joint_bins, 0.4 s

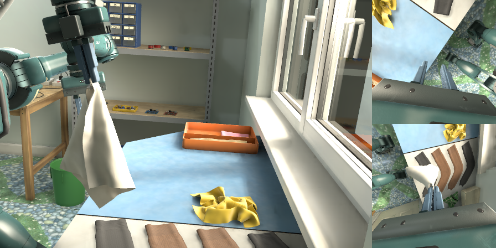R joints 138 33 -98 96 120 -97 -29, 417 -124 1125, 25 2 -97, 97 3 25, 2. L joints 111 45 -82 132 106 -96 19, 324 137 965, 18 0 -98, -92 -34 -17, 33. Torso joints 268. Base. Camera 653 -803 1242, -7 96 -28, 99 9 6

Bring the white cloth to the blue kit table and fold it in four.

128 128 128 128 128 128 128 4 128 128 128 128 128 128 128 78 128 128 182 129
